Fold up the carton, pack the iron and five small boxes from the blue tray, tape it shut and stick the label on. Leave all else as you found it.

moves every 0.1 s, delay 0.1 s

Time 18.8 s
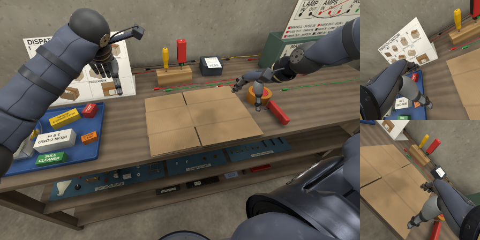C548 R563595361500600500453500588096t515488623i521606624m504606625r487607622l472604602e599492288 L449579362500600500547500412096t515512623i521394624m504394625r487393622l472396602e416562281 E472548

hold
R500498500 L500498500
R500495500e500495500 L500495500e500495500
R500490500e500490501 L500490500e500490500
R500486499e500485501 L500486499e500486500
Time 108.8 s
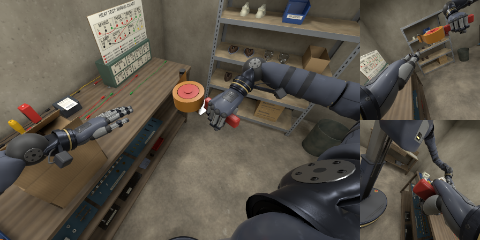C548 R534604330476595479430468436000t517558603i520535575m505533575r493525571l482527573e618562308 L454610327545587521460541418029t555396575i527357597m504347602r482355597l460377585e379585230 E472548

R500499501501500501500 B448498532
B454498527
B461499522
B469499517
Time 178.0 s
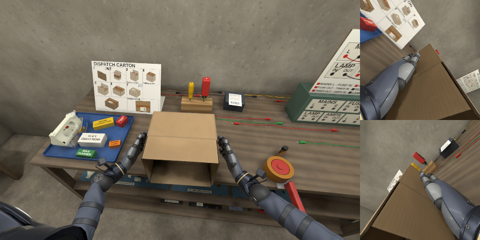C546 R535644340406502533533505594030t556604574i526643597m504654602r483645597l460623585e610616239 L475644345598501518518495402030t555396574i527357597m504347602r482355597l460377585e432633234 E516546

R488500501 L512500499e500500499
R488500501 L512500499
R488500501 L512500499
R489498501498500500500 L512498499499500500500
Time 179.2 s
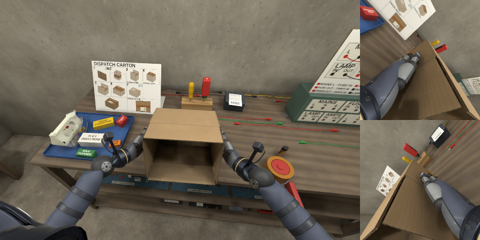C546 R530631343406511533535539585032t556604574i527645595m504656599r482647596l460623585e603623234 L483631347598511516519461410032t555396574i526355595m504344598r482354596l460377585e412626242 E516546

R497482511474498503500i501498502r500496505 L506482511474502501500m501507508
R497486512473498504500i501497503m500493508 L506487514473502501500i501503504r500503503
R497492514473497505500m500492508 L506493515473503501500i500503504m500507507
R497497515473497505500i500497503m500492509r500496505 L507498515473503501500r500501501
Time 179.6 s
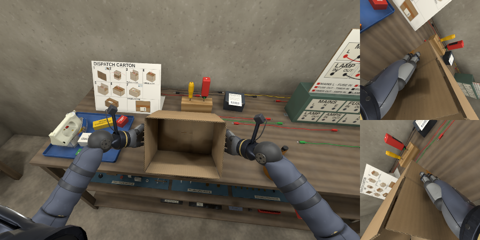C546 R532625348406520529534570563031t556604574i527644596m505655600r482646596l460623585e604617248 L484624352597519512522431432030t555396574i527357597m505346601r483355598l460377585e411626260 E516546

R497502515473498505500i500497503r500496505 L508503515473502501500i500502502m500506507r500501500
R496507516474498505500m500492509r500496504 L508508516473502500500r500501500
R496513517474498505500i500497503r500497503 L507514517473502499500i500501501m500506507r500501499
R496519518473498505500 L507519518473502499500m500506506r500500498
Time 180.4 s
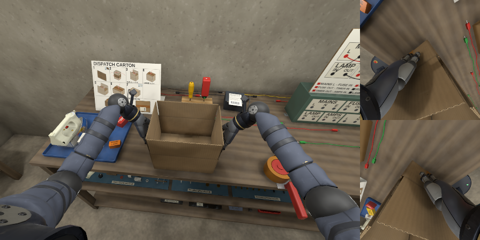C546 R533636361405529509528596496030t556604574i527643598m504654602r483644598l460623585e590601278 L486636365596528491528404498031t555396574i527356596m504345600r483354597l460377585e421616294 E516546

R515495496502501502500i500499501 L485494499501500497500m500508508r500499499
R519486493507501501500i500502498m500493506r500502498 L480486496506500498500i500499500
R518476489512500500500i500502497m500503497r500503497 L480476493512500498500i500499499m500499499r500501503
R514467486518500499500m500507493r500503497e532506473 L484467489517500498500i500499499m500494495r500502503
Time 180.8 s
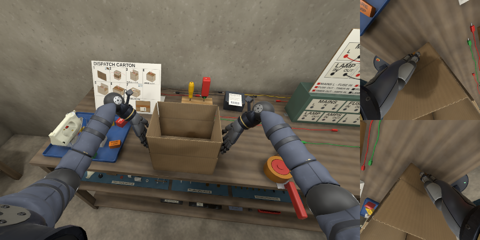C546 R539634360404526509526596497025t556604574i527641599m504646610r483641601l460623585e593601277 L480634366596526491526403498026t555396574i527358598m504353608r482353594l460377585e418615294 E516546

R511461484521500498500i500501499m500508492r500502498 L486461486520500498500m500494494
R510459483521500498500 L487459485521500497500
R507470487515500500500 L491470489516500498500
R503488495506499500500 L496488496
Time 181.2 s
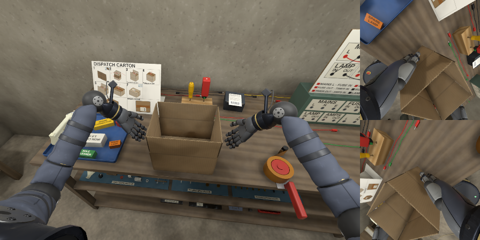C545 R545616354405525518529591528030t556604574i527644597m504653602r482645597l460623585e607604263 L473616360597525499523408467029t555396574i527357597m504347602r482355597l460377585e406615282 E516546

R501499501501499500500 L499499501
R500501502
R500500500500500501500
hold
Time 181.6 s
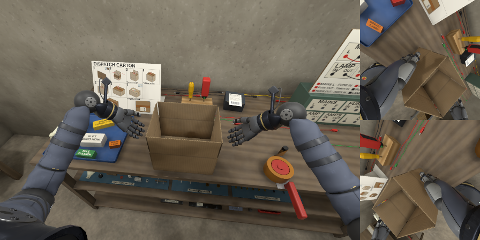C546 R545615352405525517529591530030t556604574i527644597m504653602r482645597l460623585e608604262 L472615359597524500523409465029t555396574i527357597m504347602r482355597l460377585e406615281 E516546

hold
L500499499
hold
L500500500
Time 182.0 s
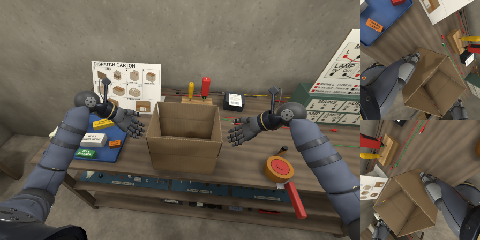C546 R545615353405524518529591531030t556604574i527644597m504653602r482645597l460623585e608604262 L472615359597524500523409465029t555396574i527357597m504347602r482355597l460377585e406615282 E516546

hold
hold
hold
Lt512509506i499505506m500503503r500501501
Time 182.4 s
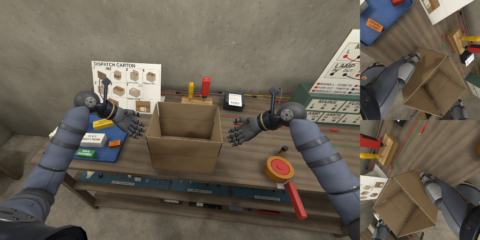C546 R545615353405524518529591531030t556604574i527644597m504653602r482645597l460623585e608604262 L472615359597524500523409465029t555396574i527357597m504347602r482355597l460377585e406615282 E516546

Lt523535522i497516515m500514512r501507507l501501502
Lt512565540i495525521m500526517r503514513l503504505
Lt476587544i495532520m500536518r504528520l507510511
R500500500 Lt446582530m500531512r504530517l510518516
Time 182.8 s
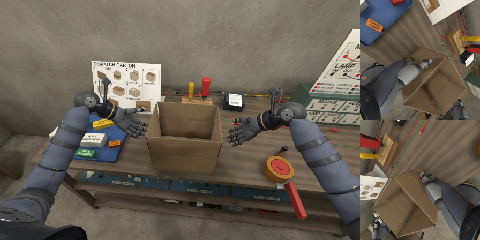C546 R545615353405524518529591531030t556604574i527644597m504653602r482645597l460623585e608604262 L472615359597524500523409465054t576440604i523375615m504367617r484365607l462380588e406615282 E516546

Lt451554511m500521506l508514512
Lt468527499r501511504l504508506
Lt487512497l502503502
R501497498501499499500 L495499501500500501500t492496500i500503500m499506500r500507501l501504503
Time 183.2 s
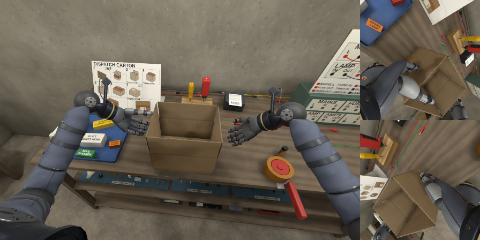C546 R545615353405524518529591531030t556604574i527644597m504653602r482645597l460623585e608604262 L472615359597524500523409465096t519510624i521398625m505394625r487392621l471395602e406615282 E516546

R505488490507495494500 L478493507499500507500t496486501i500509500m499512500r500513500l501509505
R509479483512490490500 L460487514499501514500t498485501m500512500r500513500l501508504
R510475480514488489500 L453485516498501516500t499489500i500505499m500512500r500512500l501510504
R510475480515489489500 L453486516498500516500t500498499i500507499m500511500r500506500l500508503
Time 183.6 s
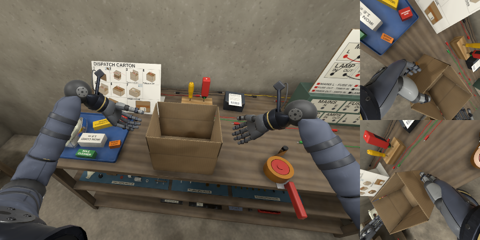C546 R548609347406532512534583545030t556604574i527644597m504653602r482645597l460623585e611602260 L460612363593538499535413466075t515496625i521408626m504405625r487406621l472405607e401609285 E516546

R511475479515489489500 L453486516498500516500t500497500i500503500m500505500r500505500l500505502e479463515
R511475479514488489500 L453486516498500516500t500498500i500503500m500504500r500505500e480460514
R510475479514488488500 L454486516498500517500i500499500m500501500e483459513
R510475479514488488500 L454486516498500517500t500492500i500503500m500502500e488463513
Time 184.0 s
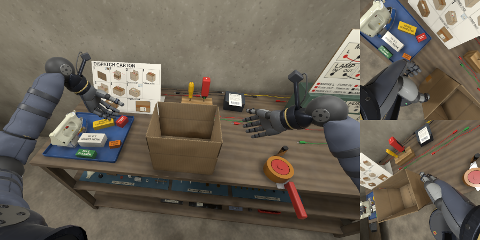C546 R554597337413549504537561570030t556604574i527644597m504653602r482645597l460623585e621596253 L436606371579562496558424469065t515493625i521412626m504414625r487414621l473412610e391589294 E516546

R510475480514488489500 L453486517498500516500t500499500m500501500e494469513
R510475480514489489500 L454487517498500516500t500494500m500503500e497471512
R510476479514489489500 L455487516498500516500t500503500m500501500l499498499e501475513
R512476478514488489500 L455486516499500516500m500499500
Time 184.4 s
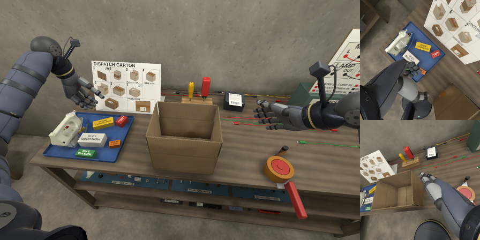C546 R558588329421561502533540585030t556604574i527644597m504653602r482645597l460623585e626591249 L417601378564577494572437471058t515488625i521414626m504416625r487414621l473412610e389578298 E516546

R516476477514488489500 L455487516499500517500m500499500
R520476477514489488500 L455488517498500517500m500499500
R527478477513489487500 L456488517498500517500l500498499
R534481476512489487500 L461489515499501515500
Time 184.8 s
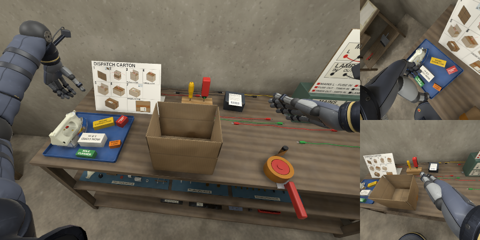C546 R566578319434575505522514596030t556604574i527644597m504653602r482645597l460623585e633584240 L395595385543590491586456473062t515491625i521414626m504415625r487414621l473413610e393570305 E516546

R541485477510491488500 L478493509499501509500
R546489479509494489500 L495498503500500504500
R550492484509496489500 L501500501
R550494489508497488500
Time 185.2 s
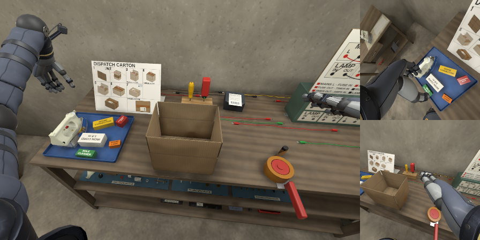C546 R586572309448585510512495599030t556604574i527644597m504653602r482645597l460623585e639575220 L386593388533594490590466473062t515491625i521414626m504415625r487414621l473415610e396566310 E516546

R542495495507499489500
R534497500507501490500e500462466
R531498503507501490500e496437465
R536497505509503488500e491434471
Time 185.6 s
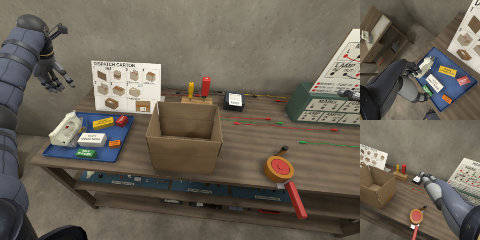C546 R604570308462590520509482598030t556604574i527644597m504653602r482645597l460623585e640560203 L386593388533594490590466473062t515491625i521414626m504415625r487414621l473415610e396566309 E516546

R544496508512505486500e490455480
R549496511514506485500
R549498513514506484500
R548499513513506483500
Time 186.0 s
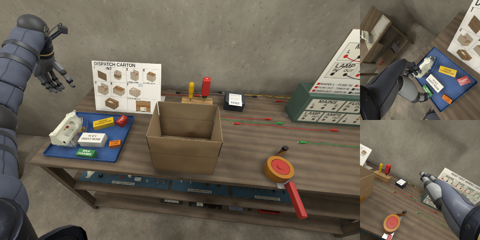C546 R625569313484591539509462592030t556604574i527644597m504653602r482645597l460623585e637540193 L387593388533594490590466473062t515491625i521414626m504415625r487414621l473415610e396566310 E516546

R546499512513505484500
R530499508509503489500
hold
R501500500
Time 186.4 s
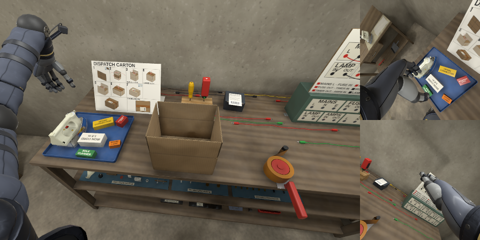C546 R641568318504585553506447585030t556604574i527644597m504653602r482645597l460623585e637540192 L386593388533594490590466473062t515491625i521414626m504415625r487414621l473415610e396566310 E516546

hold
hold
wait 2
L500501501
L500501502
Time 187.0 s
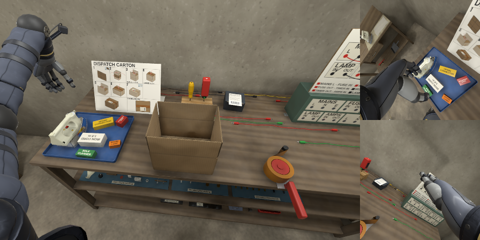C546 R641568318504585553506447585030t556604574i527644597m504653602r482645597l460623585e637540192 L386593388533594490590466473062t515491625i521414626m504415625r487414621l473415610e396566310 E516546

hold
hold
hold
B503500503
B513500515
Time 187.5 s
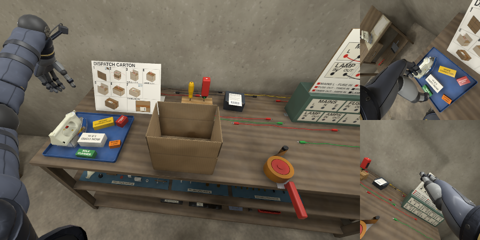C546 R641568318504585553506447585030t556604574i527644597m504653602r482645597l460623585e637540192 L387593389533594490590466473062t515491625i521414626m504415625r487414621l473415610e397566310 E516546

L500501501 B527501532
R499502507 L498503504 B539501544
B545502547
L500504504 B543501546
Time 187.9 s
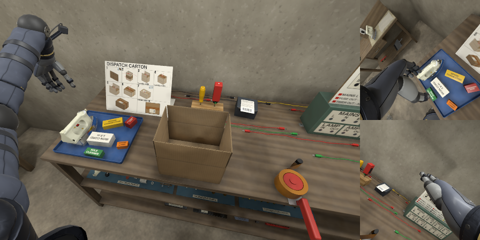C545 R641568318504585553506447584030t556604574i527644597m504653602r482645597l460623585e637540194 L386593389533594491590466473062t515491625i521414626m504415625r487414621l473415610e396566311 E516546

B533501536
B517500520
R499496490 L499495493
L502494493
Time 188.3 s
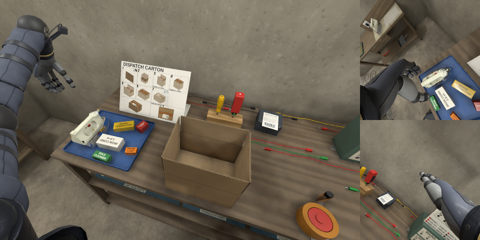C546 R641569318504585552506448585030t556604574i527644597m504653602r482645597l460623585e637540190 L386594387533594489590466473062t515491625i521414626m504415625r487414621l473415610e396566307 E516546

hold
L501501502
hold
hold
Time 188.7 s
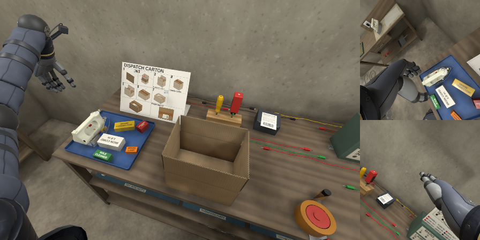C545 R641568318504585553506447585030t556604574i527644597m504653602r482645597l460623585e636540193 L387593389533594490590466473062t515491625i521414626m504415625r487414621l473415610e396566311 E516546

R500499498
hold
hold
L500504501
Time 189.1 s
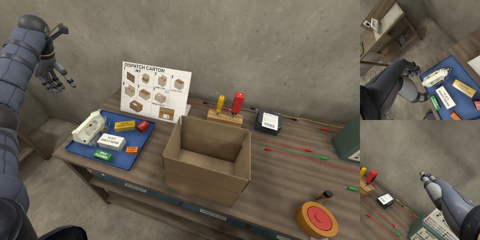C545 R641568318504585553506447585030t556604574i527644597m504653602r482645597l460623585e637540193 L387593389533594490590466473062t515491625i521414626m504415625r487414621l473415610e397566310 E516546

L499526502
L499547501500501500500
L499555500
L499555500500501500500
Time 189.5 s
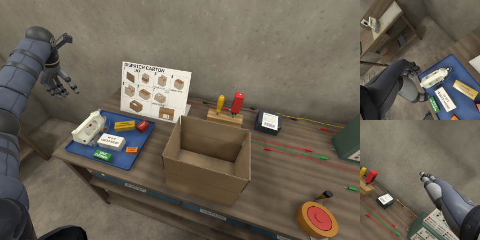C546 R641568318504585553506447585030t556604574i527644597m504653602r482645597l460623585e636540192 L386604388532594490590466472062t515491625i521414626m504415625r487414621l473415610e396570308 E516546

L500556500500501500500
L500552501
L500532501
L500510500
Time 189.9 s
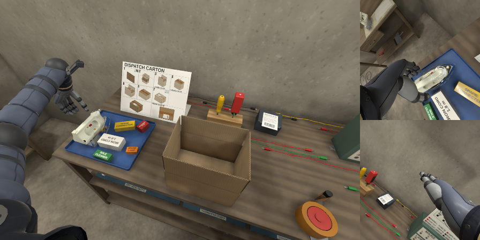C546 R641568318504585553506447585030t556604574i527644597m504653602r482645597l460623585e637540192 L386628389533594489589466471062t515491625i521414626m504415625r487414621l473415610e397579306 E516546

hold
hold
hold
L500500500500501500500
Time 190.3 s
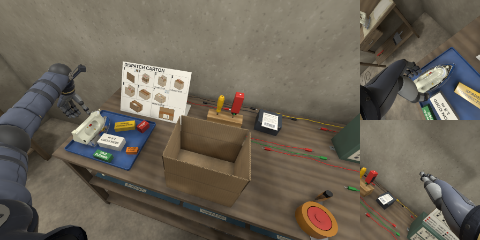C546 R641568318504585553506447585030t556604574i527644597m504653602r482645597l460623585e637540192 L386631389532594489589466471062t515491625i521414626m504415625r487414621l473415610e397580306 E516546

L500507500
L500519500
L500526500
L499526500
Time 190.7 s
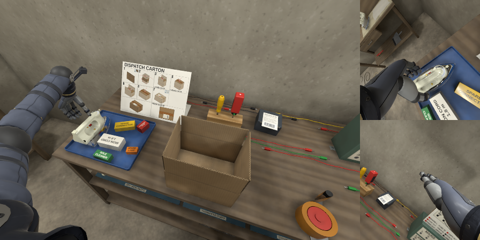C546 R641568318504585553506447585030t556604574i527644597m504653602r482645597l460623585e637540192 L386635389532594489589466470062t515491625i521414626m504415625r487414621l473415610e398582306 E516546

L500525500
L500525500
L500518500
L501508499
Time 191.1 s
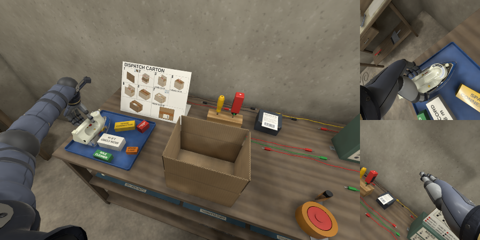C546 R641568318504585553506447585030t556604574i527644597m504653602r482645597l460623585e637540192 L386646389533594489589466470062t515491625i521414626m504415625r487414621l473415610e400586306 E516546

hold
hold
hold
Lt500496500i500503500m500505500r500505500l499499499
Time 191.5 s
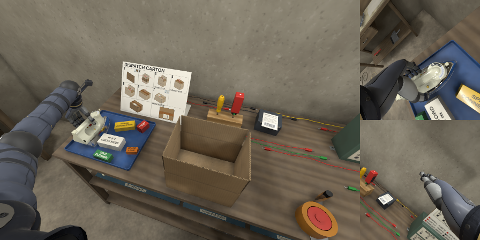C546 R641568318504585553506447585030t556604574i527644597m504653602r482645597l460623585e637540192 L386648389532594489589466470062t515491625i521414626m504415625r487414621l473415610e401586306 E516546

Ll499499499
Li500503500m500505500r500505500l499499499
Lt500496500i500504500m500505500r500505500l499497498
Li500504500m500505500r500505500l499497498
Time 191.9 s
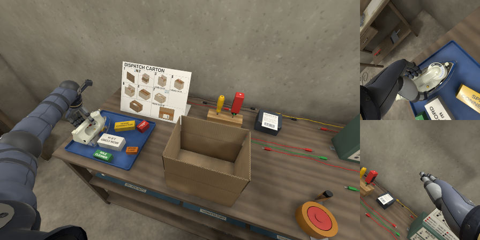C546 R641568318504585553506447585030t556604574i527644597m504653602r482645597l460623585e637540192 L386648389532594489589466470054t515488625i521417626m504420625r487420622l473417611e401586306 E516546

Lt500496500i500504500m500505500r500505500l499495498
Lt500496500i500505500m500505500r500505500l499492498
Lt500496500i500505500m500505500r500505500
Lt500495500i500506500m500505500r500505500
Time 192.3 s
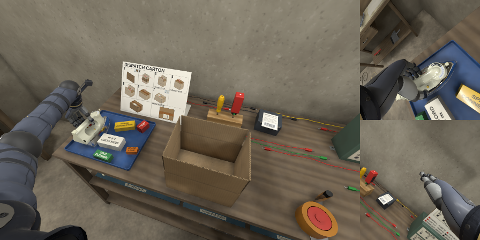C546 R641568318504585553506447585030t556604574i527644597m504653602r482645597l460623585e637540192 L386648389532594489589466470042t515483625i520424626m504427625r487427622l472412610e401586306 E516546

Lt500495500i501506500m500505500r500505500
Lt500495500i501506500m500505500r500505500
Lt500495500i500506500m500505500r500505500
Lt500495500i500507500m500505500r500505500
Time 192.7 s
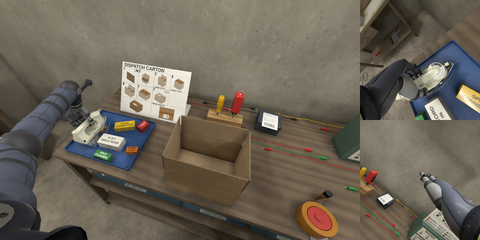C546 R641568318504585553506447585030t556604574i527644597m504653602r482645597l460623585e637540192 L386648389532594489589466470031t515478625i521431626m504433625r487432622l472410609e401586306 E516546

Lt500495500i500507500m500505500r500505500
Lt500495500i500507500m500505500r500505500
Lt499495500i500507500m500505500r500505500
Lt499495500i500507500m500505500r500505500
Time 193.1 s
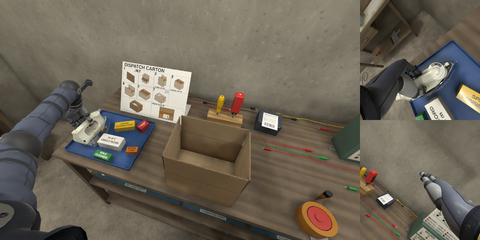C546 R641568318504585553506447585030t556604574i527644597m504653602r482645597l460623585e637540192 L386648389532594489589466470018t516472625i521439626m504439626r487438622l472410609e401586306 E516546

Lt500500499m500506500r500501500
L500500500t500497499i500504499m500501500r500501499
Lt502481494i499511496m500503498r500503499
Lt504465486i498518492m500506496r501505498l501501500
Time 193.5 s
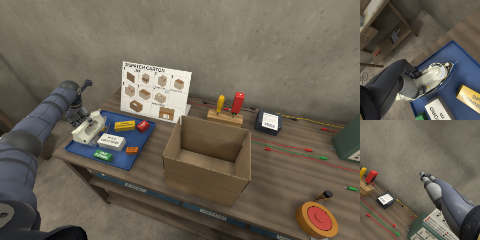C546 R641568318504585553506447585030t556604574i527644597m504653602r482645597l460623585e637540192 L386649389533594489589466470013t515471625i521443626m504442626r487440622l472410609e401586306 E516546

Lt505457478i498523488m501510494r501506498l501502501
hold
Lt506462480i499523489r501507498l500502501
Lt505467483i498524489m500507497r501507497
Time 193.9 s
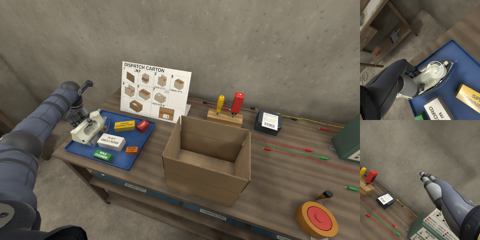C546 R641568318504585553506447585030t556604574i527644597m504653602r482645597l460623585e637540192 L387650388533594489589465470001t515461622i522444625m505447623r488441621l473412610e401587305 E516546

Lt505469484m500505498r500507497l500501500
Li497524489r500507497l500499500
hold
hold
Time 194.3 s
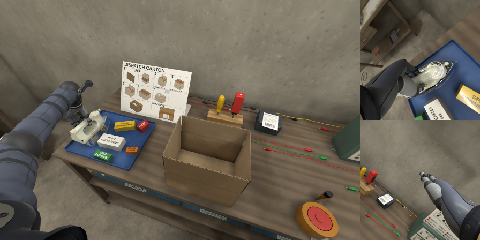C546 R641568318504585553506447585030t556604574i527644597m504653602r482645597l460623585e637540192 L387650388533594489589465470001t514462622i521444625m505447623r488442621l472414610e401587305 E516546

hold
hold
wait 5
L500489499e496493500
L500479499
